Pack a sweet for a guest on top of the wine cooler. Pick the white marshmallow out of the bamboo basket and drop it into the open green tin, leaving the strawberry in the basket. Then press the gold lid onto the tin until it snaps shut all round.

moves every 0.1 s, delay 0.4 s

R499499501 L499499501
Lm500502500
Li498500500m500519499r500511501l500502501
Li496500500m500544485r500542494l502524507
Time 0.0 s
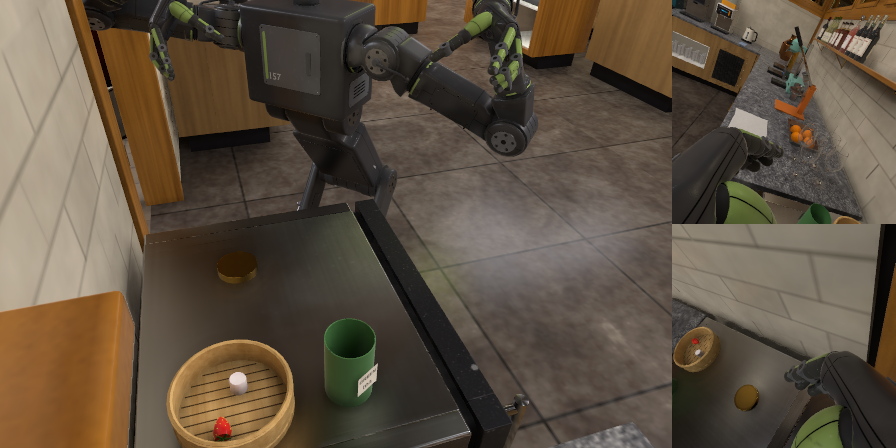C537 R429575487565561455426536443096t515488623i521606624m504606625r487607622l472604602e356569555 L548561435429544444441507580096t515512623i521394624m504394625r487393622l472396602e591615487

Li495500500m502555462r502563467l506554496
Lm502540457r503550448l507561468
Li498500500m502517469l505538455
Ll501511465
Lm500501494l500500486
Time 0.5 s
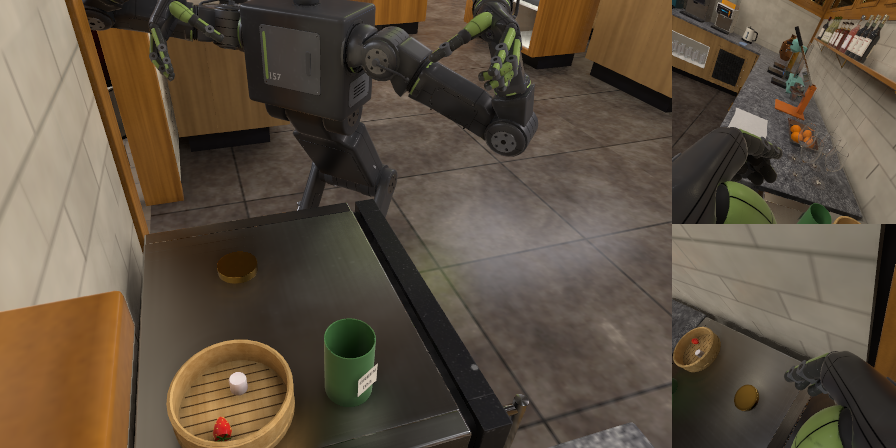C537 R429575487565562455426536443096t515488623i521606624m504606625r487607622l472604602e356569555 L548561435429544444441507580086t515512623i518395624m504429617r487424620l473411608e591615487

Lt500499500i500501500m500500496r500500495l500499494
L498499500t500488501i500511501
L496501499t500486501i500513501
L496501499t500485501i500515501
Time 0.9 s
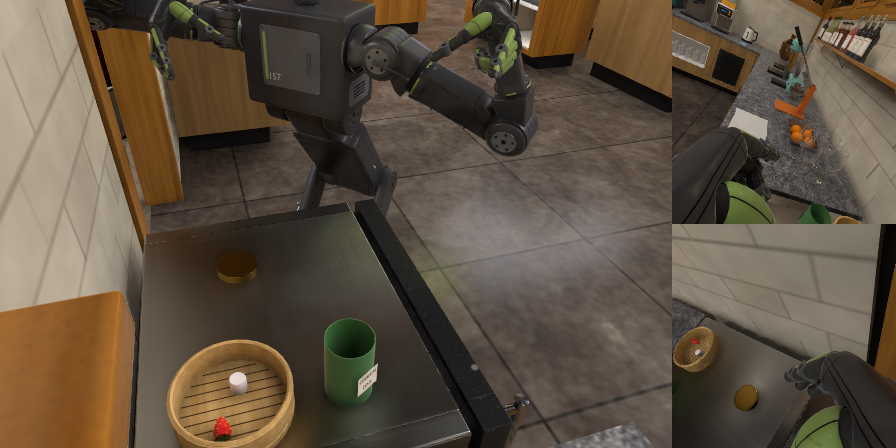C537 R429575487565562455426536443096t515488623i521606624m504606625r487607622l472604602e356569555 L548561435429544444441507580072t515512623i515395624m506457577r490460570l478462563e591615487

L498500500t500487500i500514500
Lt500487500i500513500
Lt500487500i500512500
L499499501t500494500i500505500m500500499l500500499
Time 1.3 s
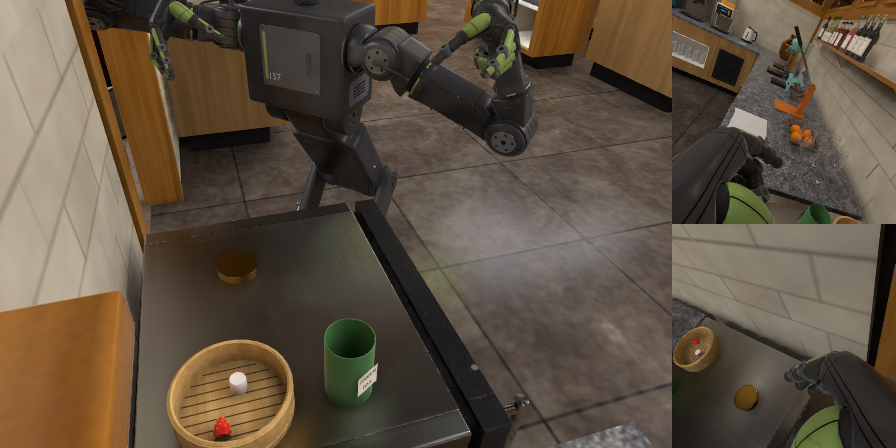C537 R429575487565562455426536443096t515488623i521606624m504606625r487607622l472604602e356569555 L547562434429544444441507580054t515500624i516407625m506456575r490460566l478461560e591615487

Lt501482497i501517497m500500497r500500498l501499498
Lt500498500i500502500m501500500r500499500l501500500
L498498502t500497500i500505500m500500501
Lt499506501i499493501r500500501l500500501
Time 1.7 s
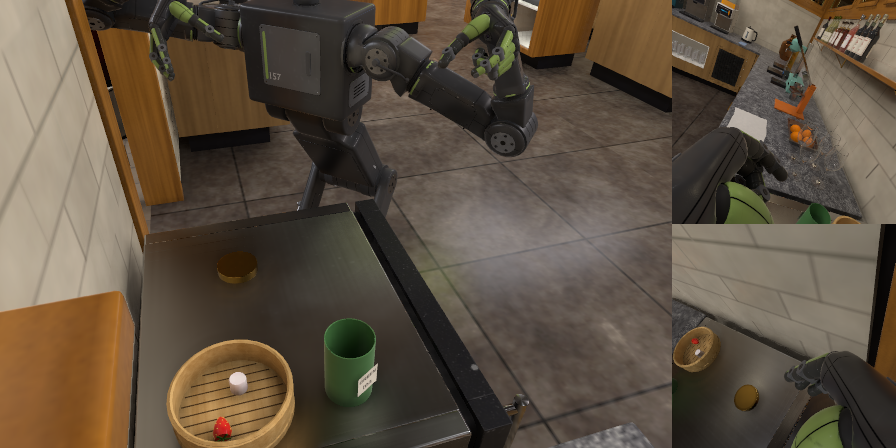C537 R429575487565562455426536443096t515488623i521606624m504606625r487607622l472604602e356569555 L547562434429544444441507580029t515484624i516424625m506456574r490460566l478461560e591615487

hold
hold
Lt500501500
hold
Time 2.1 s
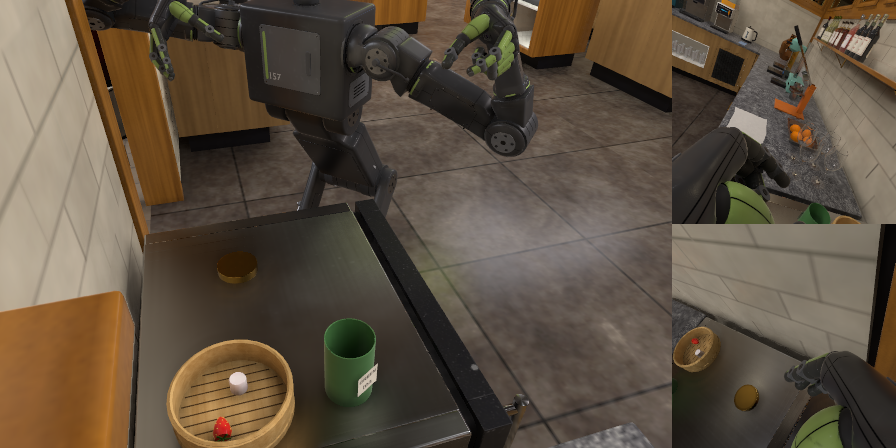C537 R429575487565562455426536443096t515488623i521606624m504606625r487607622l472604602e356569555 L546562434429544444441507580020t515478624i516430625m506456574r490460566l479461559e591615487

L499499500
L499500498
L499501495501501501500
L499503492502502502500e496504496
L498504489503502503500e494505494
L498505485503503503500e493505493
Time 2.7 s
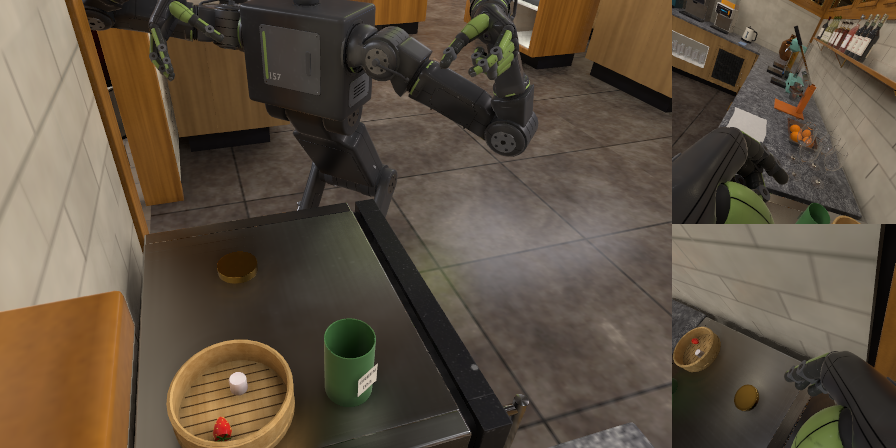C537 R429575487565562455426536443096t515488623i521606624m504606625r487607622l472604602e356569555 L546562434429544444441507580026t515481624i515425625m506456574r490460566l479461560e591615487

L497507482504503503500e493506493
L496510479505503504500e492507492
L493511477505504504500e490507491
L491513474505505504500e489508490
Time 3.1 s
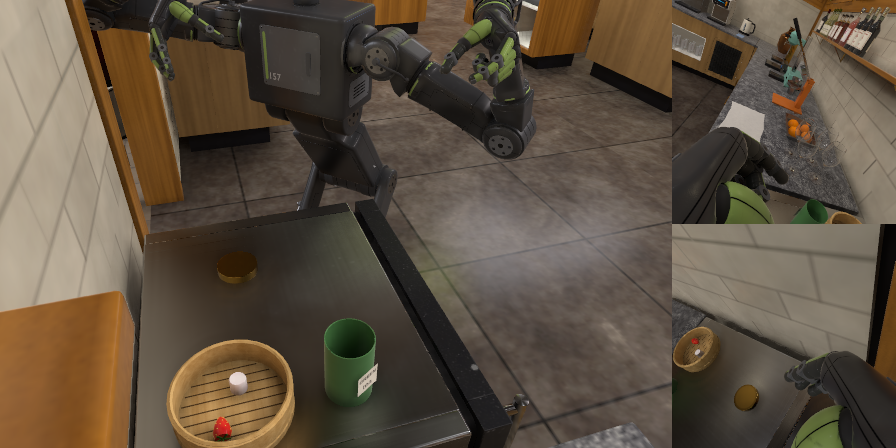C537 R429575487565562455426536443096t515488623i521606624m504606625r487607622l472604602e356569555 L546564430426543448443502582026t515481624i515425625m506456574r490460566l479461560e589617485

L488515472505505504500e487508489
L484518470506505504500e485508487
L480520468506506503500e484507485
L477522467506506502500e483506484
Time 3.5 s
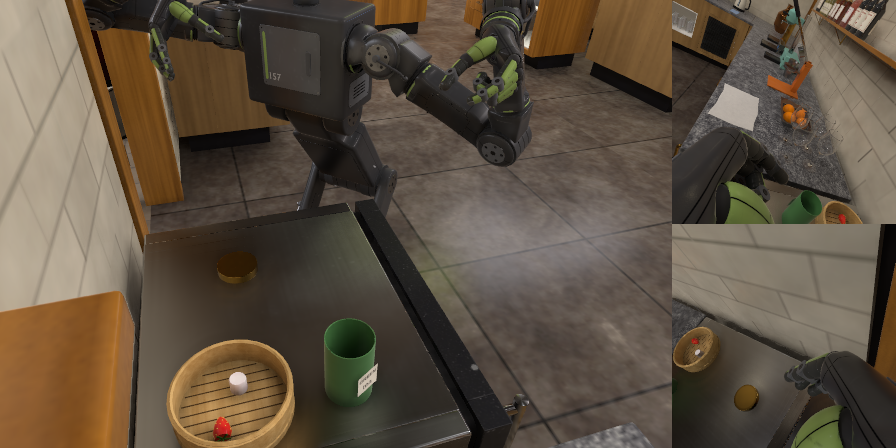C537 R429575487565562455426536443096t515488623i521606624m504606625r487607622l472604602e356569555 L544569420421543456448493585026t515481624i515425625m506456574r490460566l479461560e585619481

L472524467506507501500e481505483
L468524468506507500500e479503483
L463526468506507499500e478502482
L459527470505507498500e478501482
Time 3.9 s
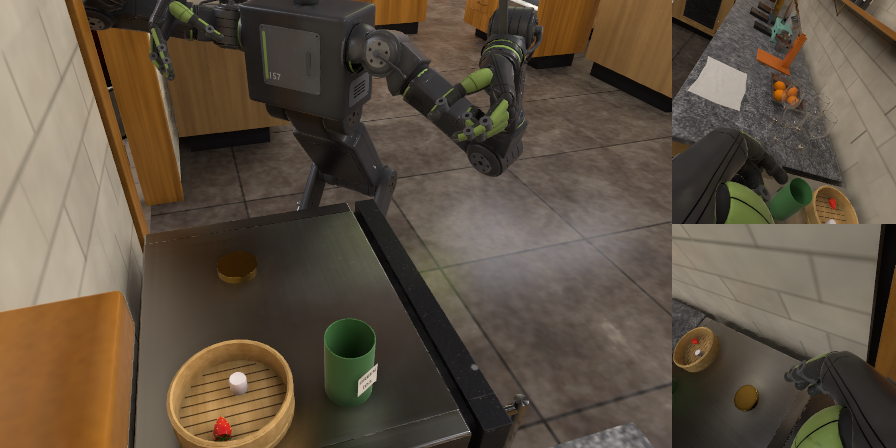C537 R429575487565562455426536443096t515488623i521606624m504606625r487607622l472604602e356569555 L538576408416542466456483588026t515481624i515425625m506456574r490460566l479461560e580622476

L456528472504508496500e477499482
R500499502 L454527475504508495500e476496482
L453526478503507494500e476494482
L453526481502507492500e476492482
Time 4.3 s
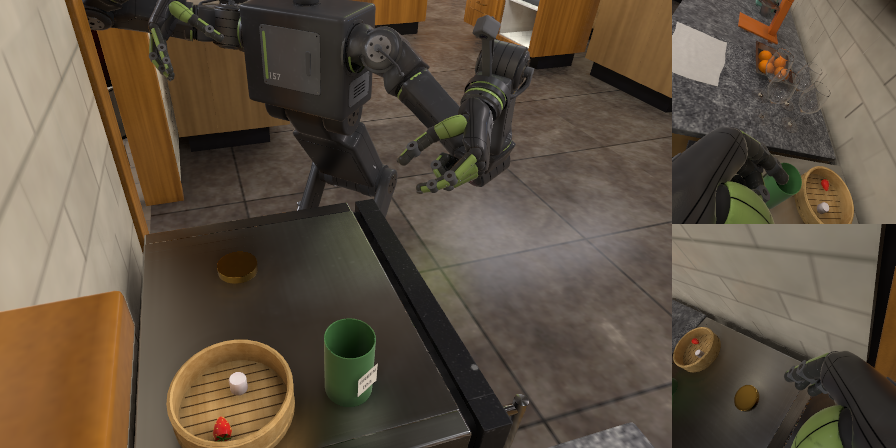C537 R429575487565562455426536443096t515488623i521606624m504606625r487607622l472604602e356569555 L524587393413545480466475590026t515481624i515425625m506456574r490460566l479461560e572623469

L454524483501507490500e476490483
L456523485499507489500e477488484
L460521487498506489500e477487485
L464519488498506488500e478486487
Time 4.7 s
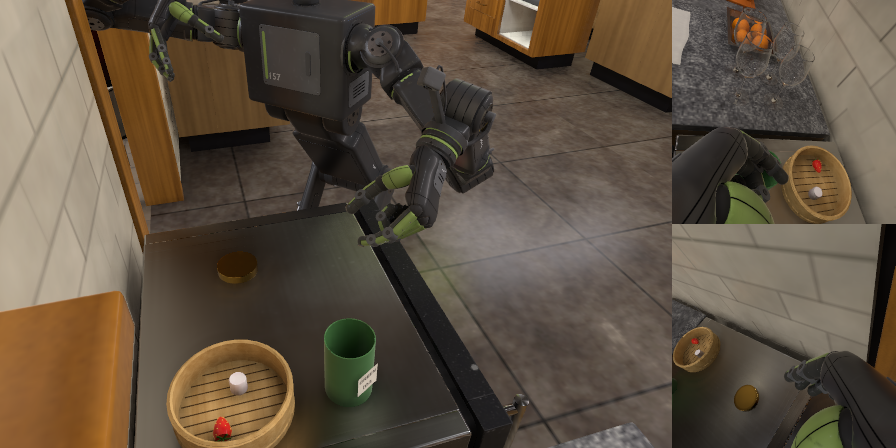C537 R429575487565562455426536443096t515488623i521606624m504606625r487607622l472604602e356569555 L502602381416553495476471592026t515481624i515425625m506456574r490460566l479461560e559620458

L469517489497505487500e479484487
L474515490496504487500e481484489
L478512490495504488500e482484490
L483509490495504488500e482484491
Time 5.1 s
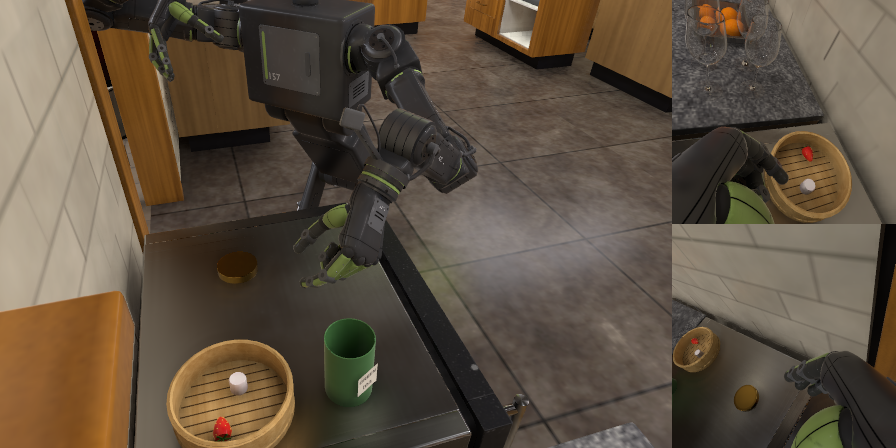C537 R429575487565562455426536443096t515488623i521606624m504606625r487607622l472604602e356569555 L486612375424565503481474595026t515481624i515425625m506456574r490460566l479461560e551616453

L487507490495503488500e483484492
L491504491495502488500e486484494
L494502491494502489500e488486495
L496500492495502491500e489488496
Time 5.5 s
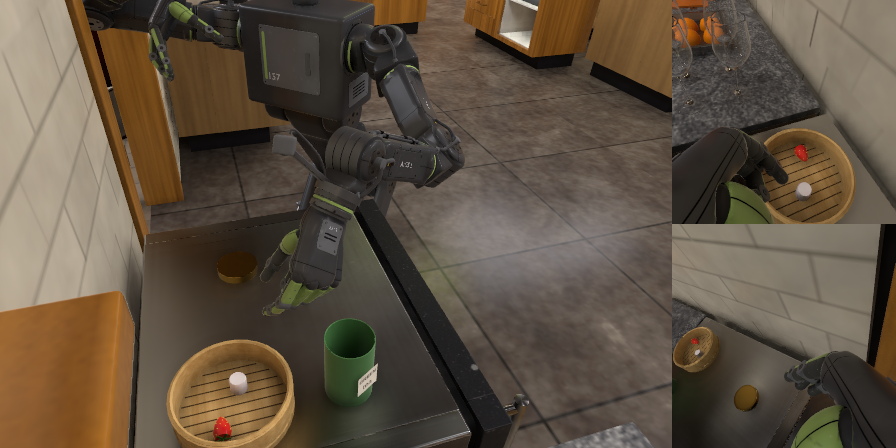C537 R429575487565562455426536443096t515488623i521606624m504606625r487607622l472604602e356569555 L475619369438578504484482597026t515481624i515425625m506456574r490460566l479461560e543609448

L498499493496501492500e490489497
L499498494496501493500e491490497
L500498495496501495500e494491497
L501498497497500496500
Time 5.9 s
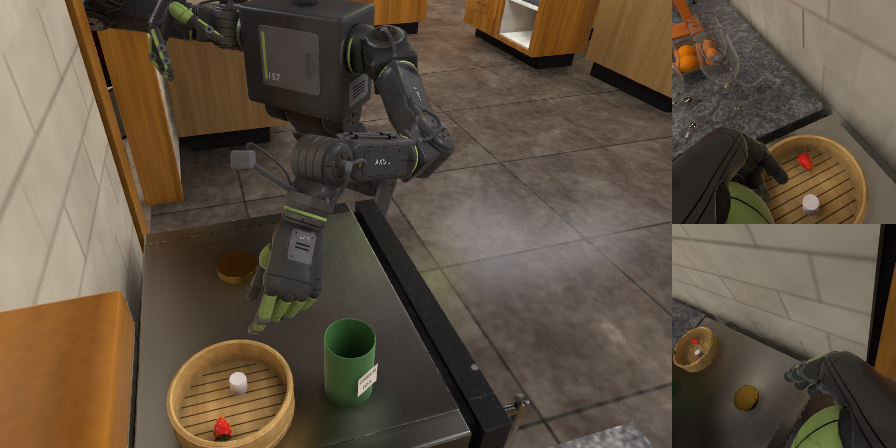C537 R429575487565561455426536443096t515488623i521606624m504606625r487607622l472604602e356569555 L471622364453588501485492599026t515481624i515425625m506456574r490460566l479461560e537602445

L501497499
hold
L500499501
hold
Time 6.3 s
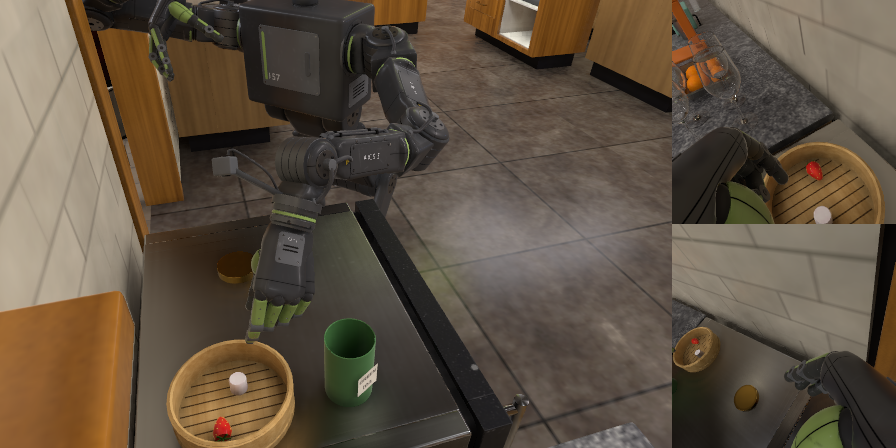C537 R429575487565561455426536443096t515488623i521606624m504606625r487607622l472604602e356569555 L471623361463593496487498599026t515481624i515425625m506456574r490460566l479461560e534598444

hold
hold
hold
hold
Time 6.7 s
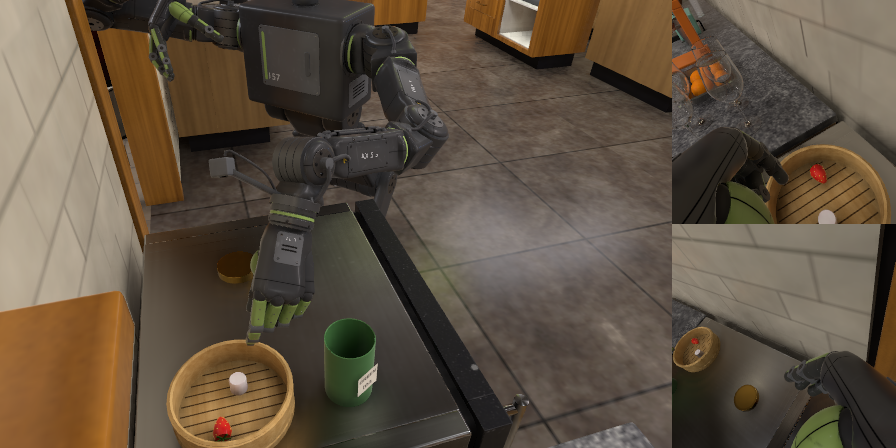C537 R429575487565561455426536443096t515488623i521606624m504606625r487607622l472604602e356569555 L471622360464593495486500599026t515481624i515425625m506456574r490460566l479461560e534597444

L502498502
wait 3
L497507501
L493516501
L490524500
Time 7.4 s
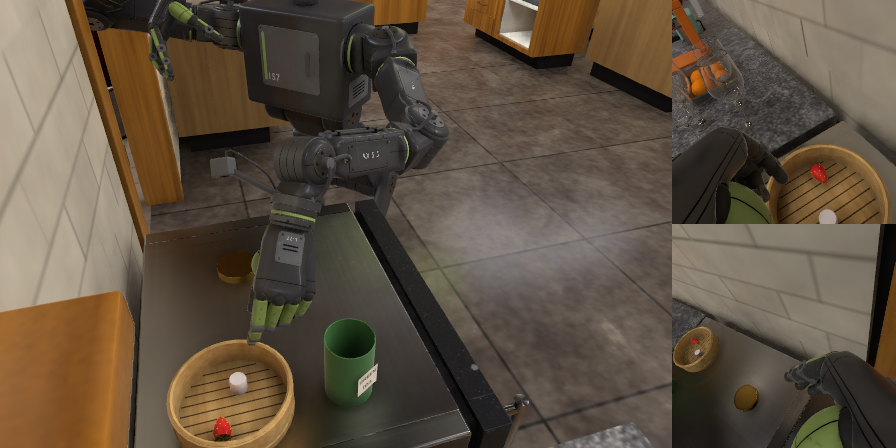C537 R429575487565561455426536443096t515488623i521606624m504606625r487607622l472604602e356569555 L472622360464593495486500599026t515481624i515425625m506456574r490460566l479461560e534597444

L490526500
L492522500
L494514501
L497507502
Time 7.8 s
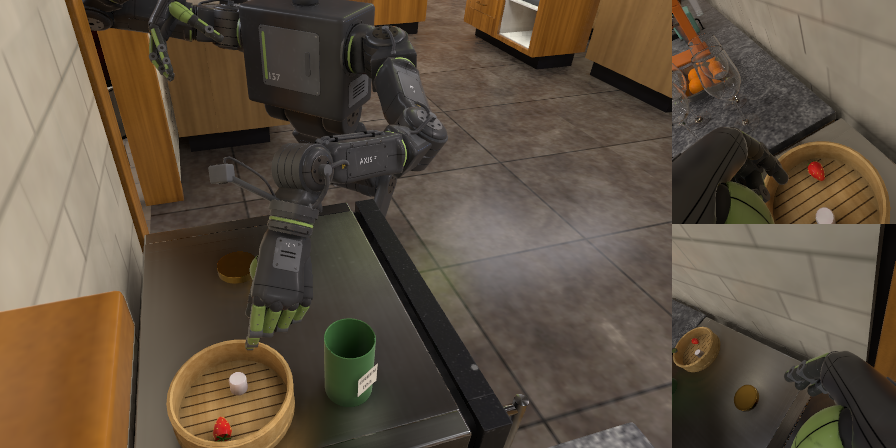C537 R429575487565561455426536443096t515488623i521606624m504606625r487607622l472604602e356569555 L470627360464593495486500599026t515481624i515425625m506456574r490460566l479461560e532600444

hold
hold
hold
L500499501
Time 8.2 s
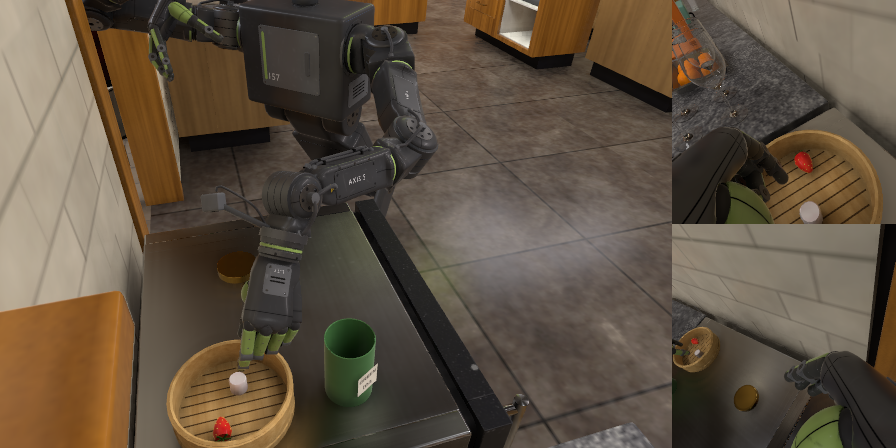C537 R429575487565561455426536443096t515488623i521606624m504606625r487607622l472604602e356569555 L466636360464593495486500599026t515481624i515425625m506456574r490460566l479461560e530603445

L500505500
L500515499
L499522499
L497522499
L495519500
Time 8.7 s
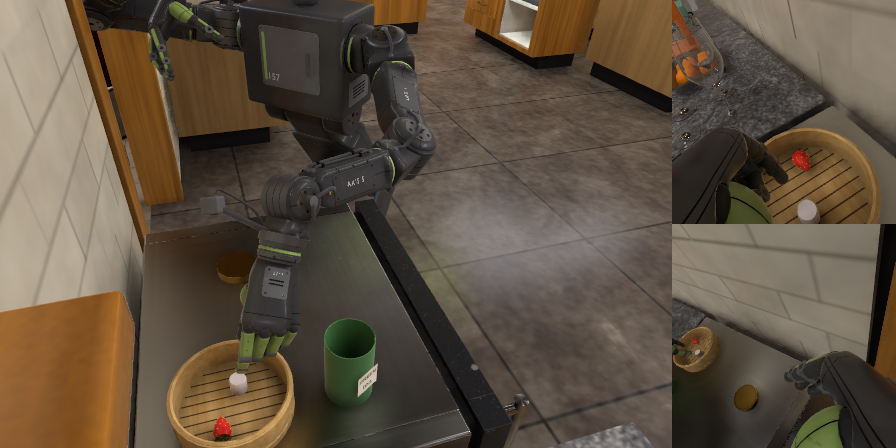C537 R429575487565561455426536443096t515488623i521606624m504606625r487607622l472604602e356569555 L466637359464593495486500599026t515481624i515425625m506456574r490460566l479461560e530603445

L494518501
L495513501
hold
hold
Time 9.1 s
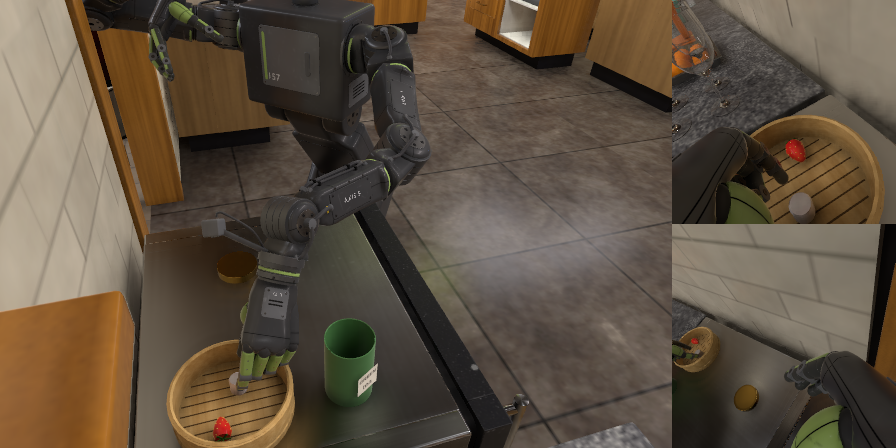C537 R429575487565562455426536443096t515488623i521606624m504606625r487607622l472604602e356569555 L465647358464593495486500599026t515481624i515425625m506456574r490460566l479461560e527607446

hold
hold
Lt500494500i500505500
Lt500489500i500511500
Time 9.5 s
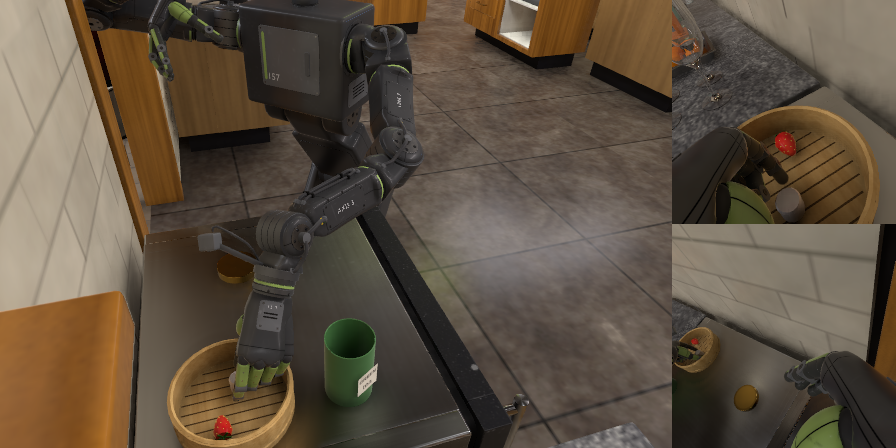C537 R429575487565561455426536443096t515488623i521606624m504606625r487607622l472604602e356569555 L463651358464593495486500599026t515481624i515425625m506456574r490460566l479461560e525609446

Li500511500
Lt500497500i500503500r500500499
Lt500498500i500503500r499500500
Lt500498499i500503499
Lt501493498i501508498m500500498r500499498l500500498
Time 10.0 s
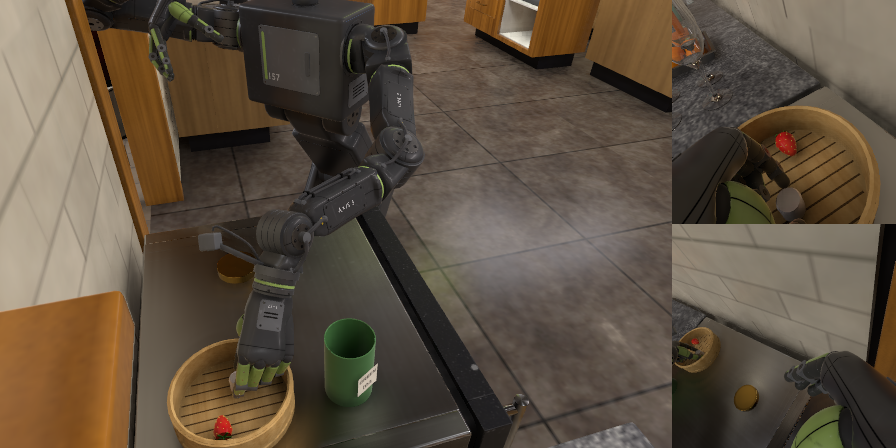C537 R429575487565561455426536443096t515488623i521606624m504606625r487607622l472604602e356569555 L463651358464593495486500599015t515474624i515432625m506456574r490460566l479461560e525609446

Lt501489497i502511497m500500497r500500497
Lm500500497l501500497
Lm500500497r500500497
Lm500500497r500500497l501499497
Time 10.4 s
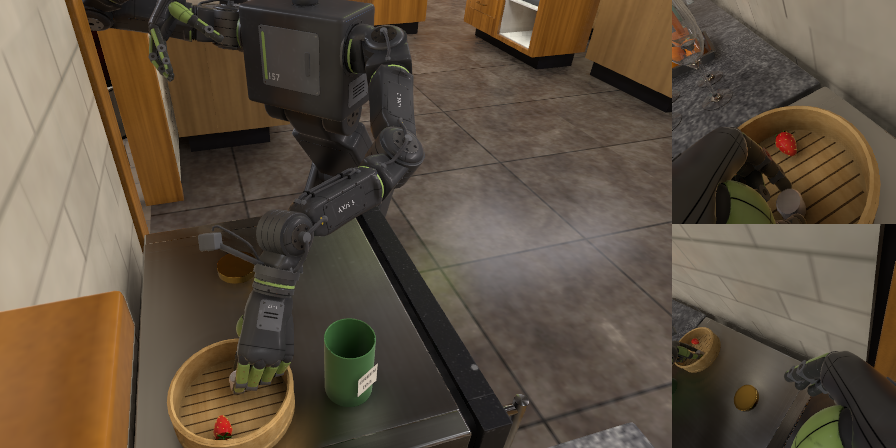C537 R429575487565561455426536443096t515488623i521606624m504606625r487607622l472604602e356569555 L463651358464593495486500599010t515471624i515436625m506456574r490460566l479461559e525609446

Lm500500497r500500497
Lm500500497r500500497l500500498
L501497501i500509498m500500497r500499497l500500498
L505488501
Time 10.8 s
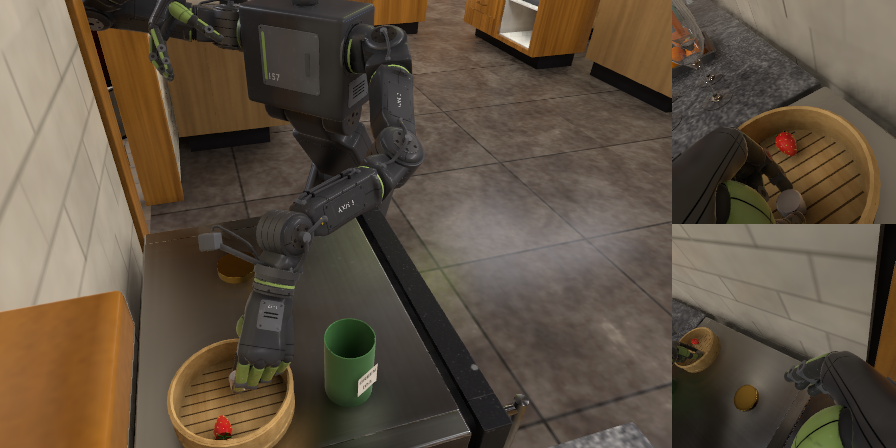C537 R429575487565561455426536443096t515488623i521606624m504606625r487607622l472604602e356569555 L463651358464593495486500599008t516470624i516437625m506456570r490460562l479461556e525609446

L509476502t500491498m500500497r500499498l500499498
L515465503499499502500e518488496
L519461504499497504500t500490497i501510497m500499498r500499498e525487498
L524466504497494508500
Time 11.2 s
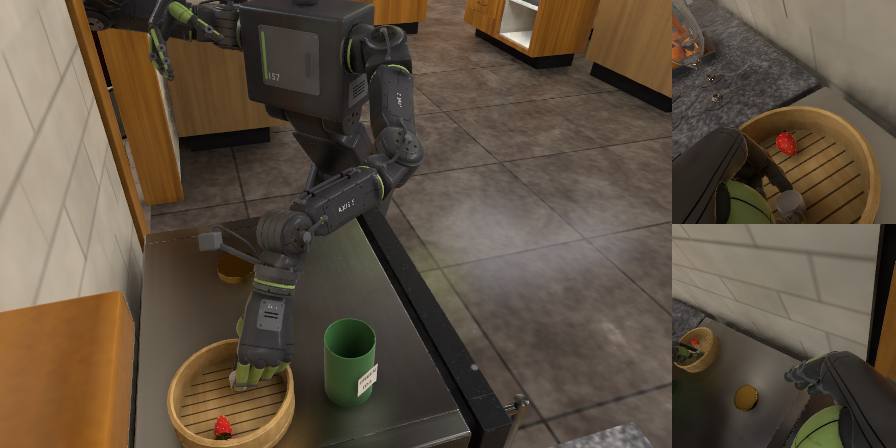C537 R429575487565561455426536443096t515488623i521606624m504606625r487607622l472604602e356569555 L464649358465593495486500599007t516469624i515438625m506456566r490459558l479460553e526608446

L525474504496492513500m500499499r500499499l500499499
L526479504495491515500
L525480504495491515500
L524480504495490515500
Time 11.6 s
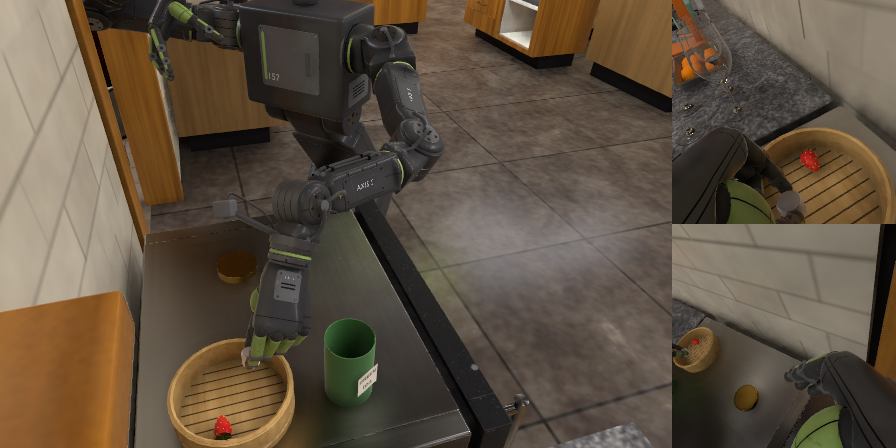C537 R429575487565561455426536443096t515488623i521606624m504606625r487607622l472604602e356569555 L472634359459591490481502598007t516468624i515438625m506455564r490458557l478459552e537604446

L524481504495490515500
L526484504495490515500
L530488504495490515500
L535497505495491514500
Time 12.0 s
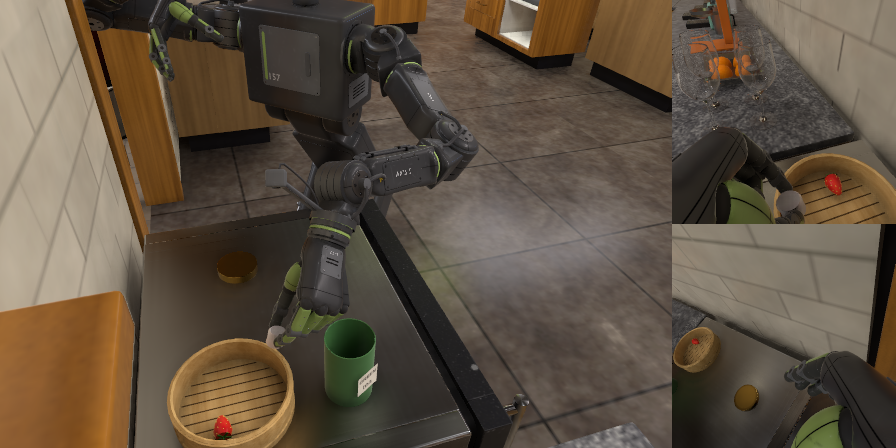C537 R429575487565561455426536443096t515488623i521606624m504606625r487607622l472604602e356569555 L481626360444580479469504595007t516468623i515438625m506455563r490458556l478458551e549606449

L539505505496492513500
L533509505497494510500e527498518
L523508504498496506500
L511504502
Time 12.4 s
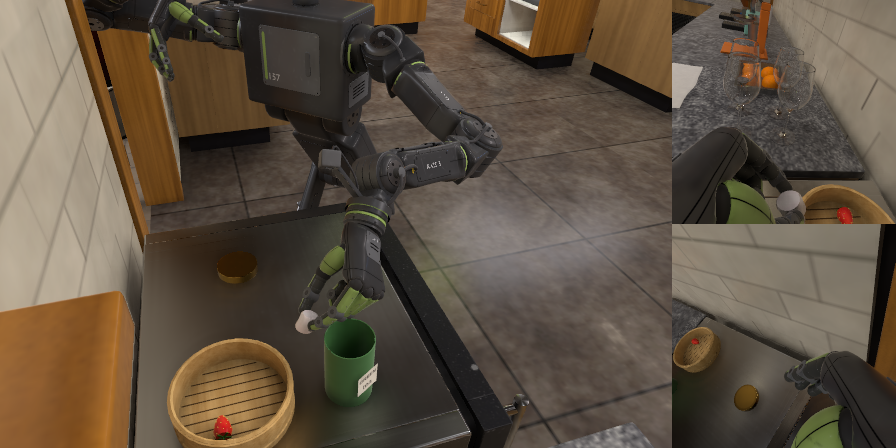C537 R429575487565561455426536443096t515488623i521606624m504606625r487607622l472604602e356569555 L495620361431562462453502588007t516468623i515438625m506455563r490458556l478458551e566609458

hold
hold
hold
L500498502t500493499i501508498r500499500
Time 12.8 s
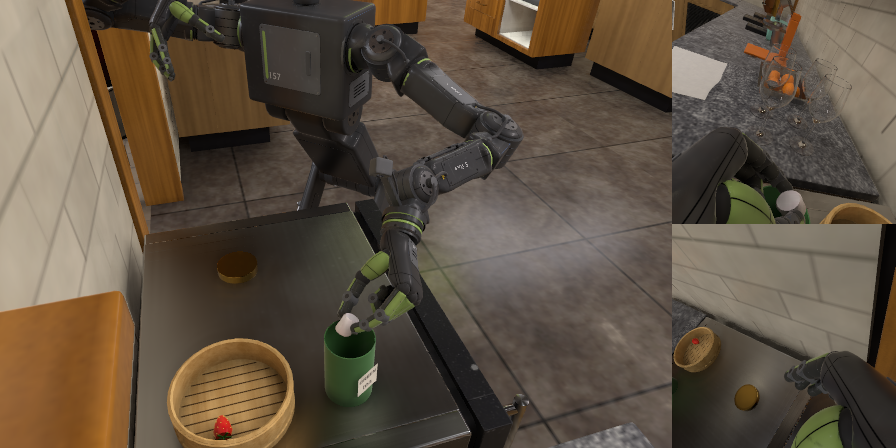C537 R429575487565562455426536443096t515488623i521606624m504606625r487607622l472604602e356569555 L505623362428553455447500585007t516468623i515438625m506455563r490458556l478458551e574608463

L500497502t500498499i500503499
L500494502t500501500i500499500r500501500
L500492501t500503500i500497500r500501500
L500494501t500504500i500495500
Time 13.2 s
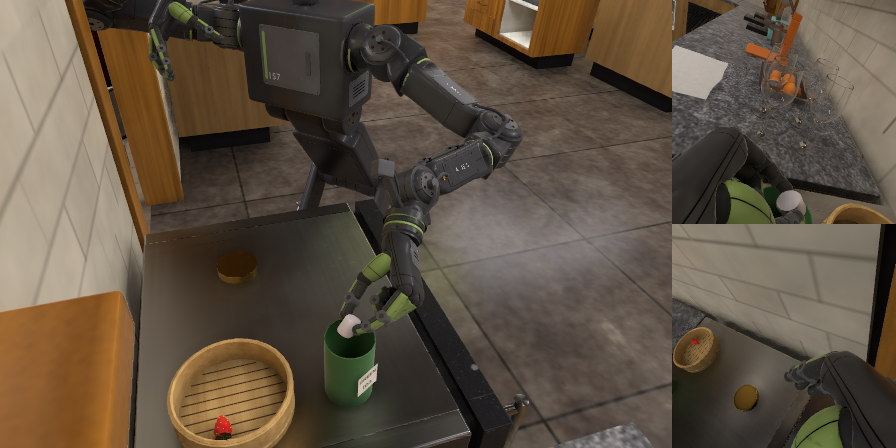C537 R429575487565562455426536443096t515488623i521606624m504606625r487607622l472604602e356569555 L505624362428553455447500585007t516468623i515438625m506455563r490458556l478458551e574608463

Lt500518500i500482500m500502503r500500503l500502504
Lt500528500i500472500m500501503r500501504l500501503
Lt500531501i500472501m500501509r500501507l501502506
Li500482500m500501507l501500503
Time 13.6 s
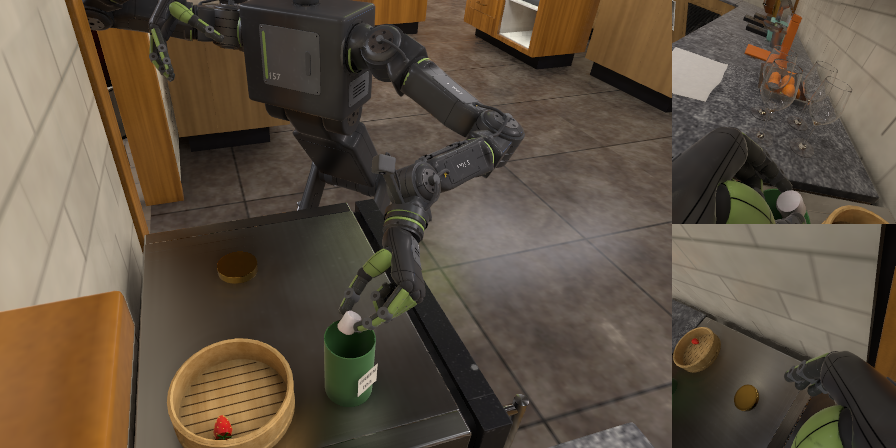C537 R429575487565562455426536443096t515488623i521606624m504606625r487607622l472604602e356569555 L506622362428553455447500585012t515472624i515435625m506455563r490458556l478458551e575608463

Li500491499m500500506r500500504l500500503
L498499503m500500503l500500502
L493500511500501499500i500497499r500500502
L486501520500503499500
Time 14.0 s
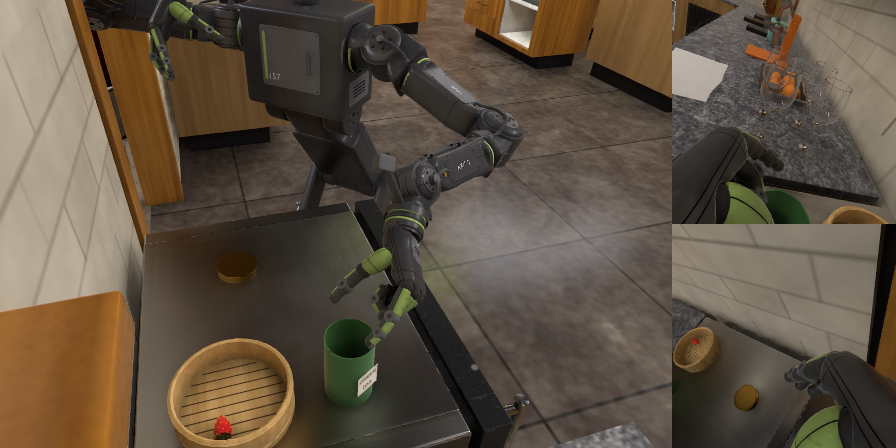C537 R429575487565562455426536443096t515488623i521606624m504606625r487607622l472604602e356569555 L506622362428553455447500585057t515502625i515404626m506457570r491459562l478460556e575608463

L480502530501505498500l500500501
L474503538501506497500
L471504542501506496500
L471504542502506496500
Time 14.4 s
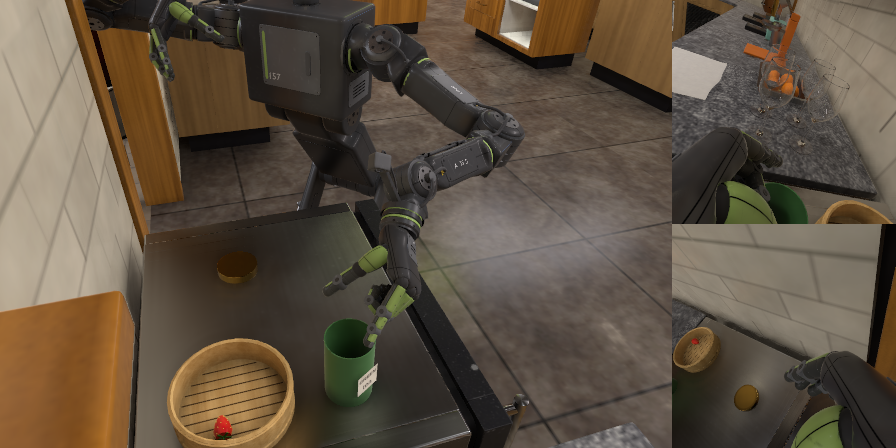C537 R429575487565562455426536443096t515488623i521606624m504606625r487607622l472604602e356569555 L503622366428554457449500586062t515507625i515403626m506457574r491459565l478460559e575608464

L471504542502507496500e498502499
L470505543502507496500e496502497
L470505543502507496500
L470504543501507496500
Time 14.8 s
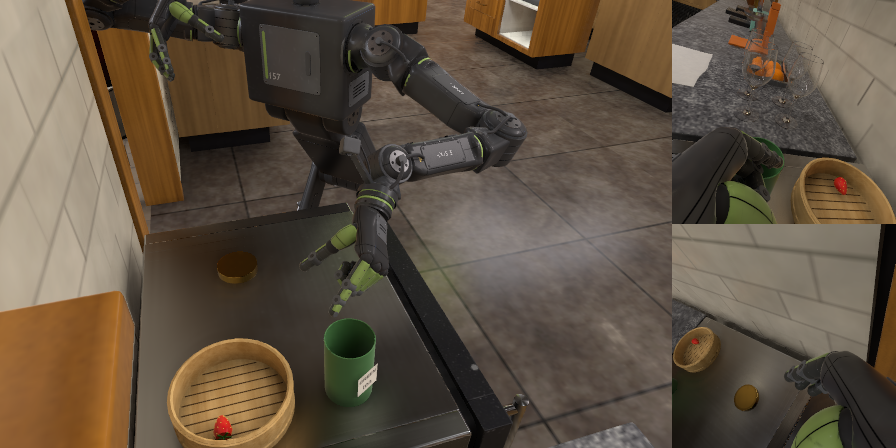C537 R429575487565562455426536443096t515488623i521606624m504606625r487607622l472604602e356569555 L491625383428559464456501590062t515507625i515404626m506457574r491459566l478460559e577609466

L471504542501507496500
L471506542502507496500
L471510541502507496500
L473515539502507496500e481516495
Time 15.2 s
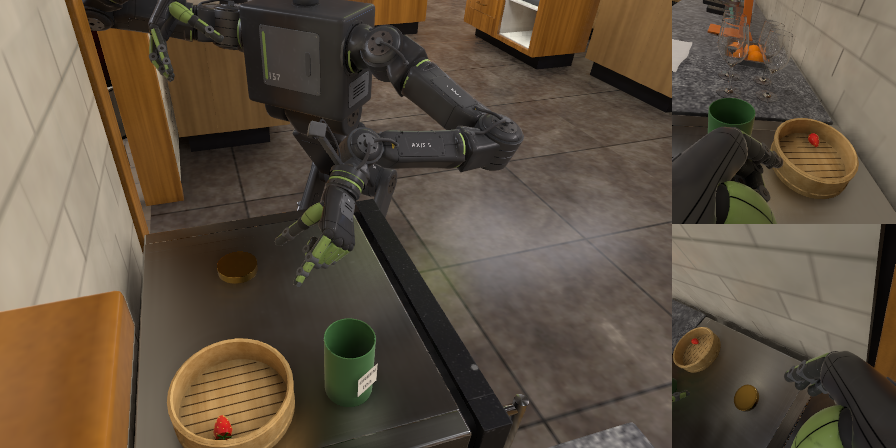C537 R429575487565562455426536443096t515488623i521606624m504606625r487607622l472604602e356569555 L479627399428563472464501593062t515507625i515404626m506457574r491459566l478460559e575610465

L476523534502506496500e483516497
L481528527501505497500e487516501
L487526520501504498500
L493518512501503499500
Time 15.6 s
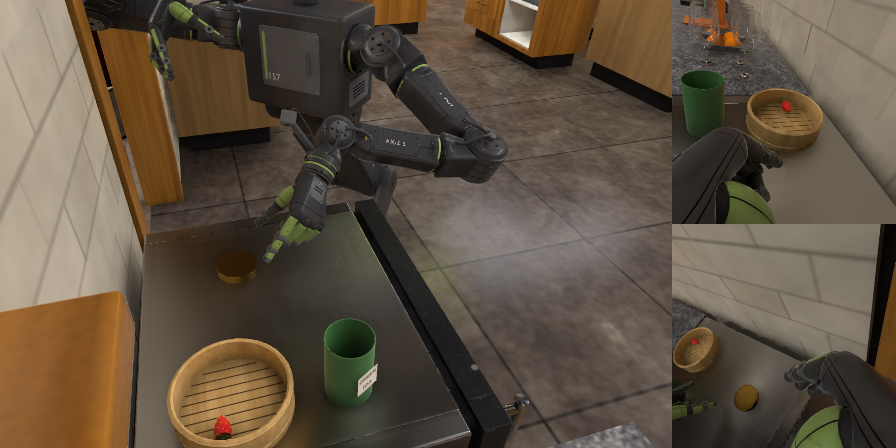C537 R429575487565562455426536443096t515488623i521606624m504606625r487607622l472604602e356569555 L465633419430569481475500597062t515507625i515404626m506457574r491459566l478460559e567618462

L497509506
hold
hold
hold
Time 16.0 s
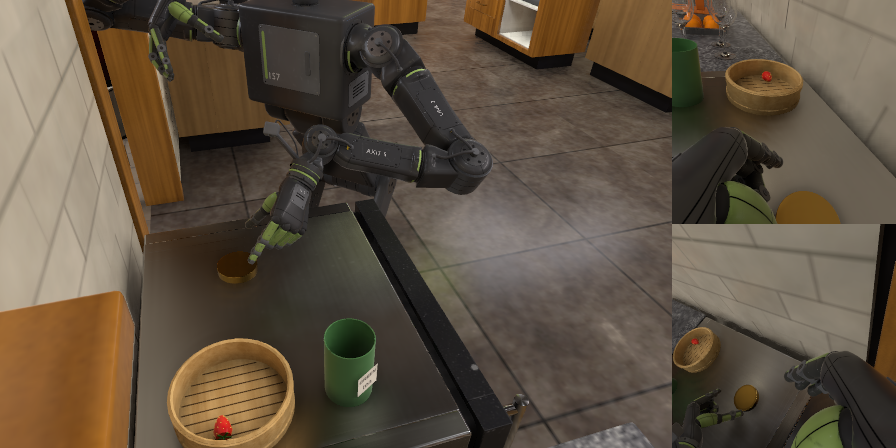C537 R429575487565561455426536443096t515488623i521606624m504606625r487607622l472604602e356569555 L459643427431572486480500598062t515507625i515403626m506457574r491459566l478460559e563623462

hold
hold
L501499500
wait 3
L494509499
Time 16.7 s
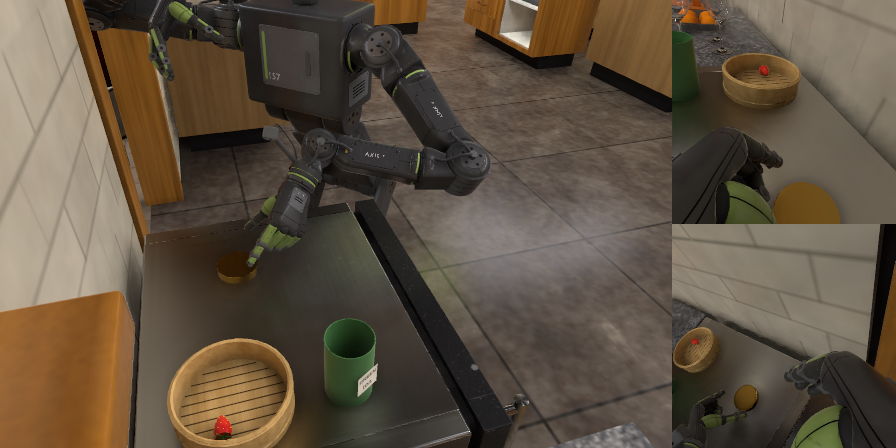C537 R429575487565561455426536443096t515488623i521606624m504606625r487607622l472604602e356569555 L459644427432572487481499598062t515507625i515403626m506457574r491459566l478460559e562624463

L489518498
L488519498
L490516499
L492514499
L494512500
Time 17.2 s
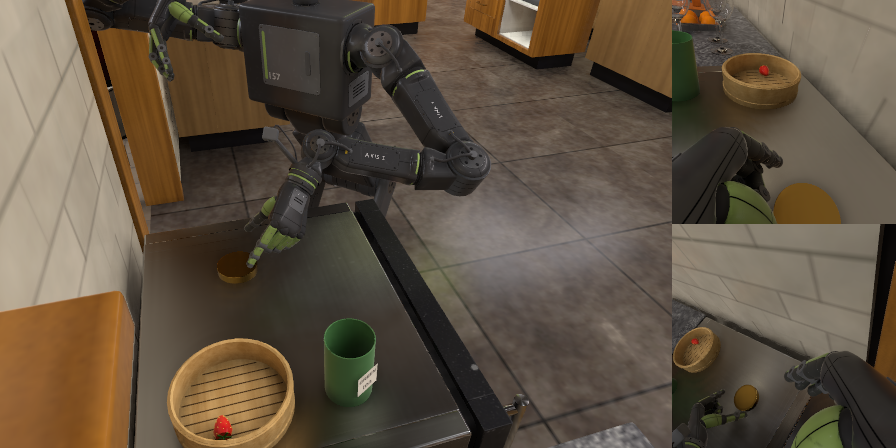C537 R429575487565561455426536443096t515488623i521606624m504606625r487607622l472604602e356569555 L457647427432572487481499598062t515507625i515403626m506457574r491459566l478460559e560627463

L497506501
L499501501
hold
hold
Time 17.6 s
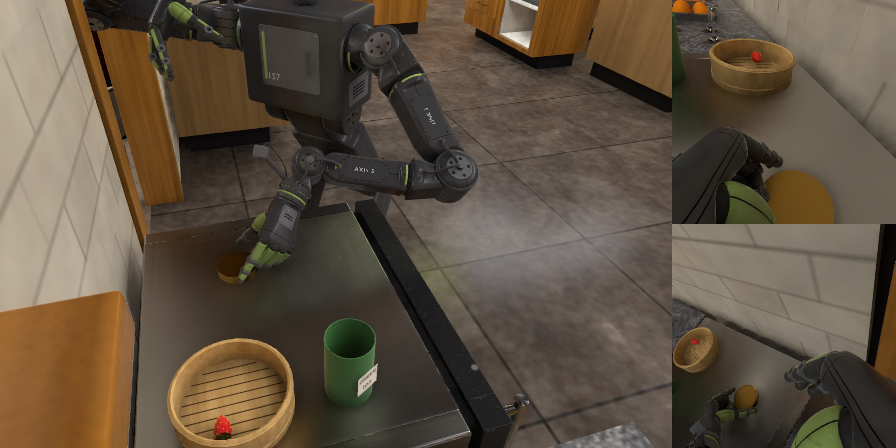C537 R429575487565561455426536443096t515488623i521606624m504606625r487607622l472604602e356569555 L453655426432572487481500598062t515507625i515403626m506457574r491459566l478460559e557631465

Lt500495500i500501499
Lt500489500i500507499
hold
Lt500491499i500504498
Lt500497501i500499501
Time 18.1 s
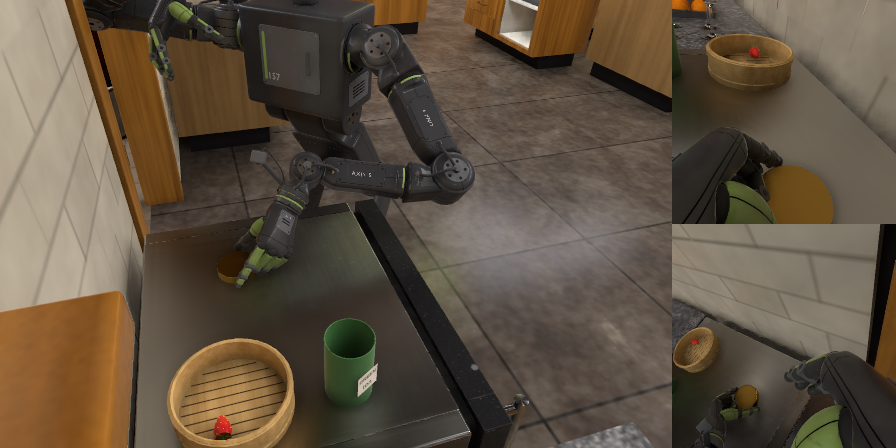C537 R429575487565561455426536443096t515488623i521606624m504606625r487607622l472604602e356569555 L452656426432572487481499598062t515506625i515403626m506457574r491459566l478460559e556631465

Lt501485501i501515503m500500498r500500498l501500498
Lt501472499i502531500m500500497r500500497
Lt501468497i502535498m500500497l501500497
Lt501468496i502533497m500500497r499500497
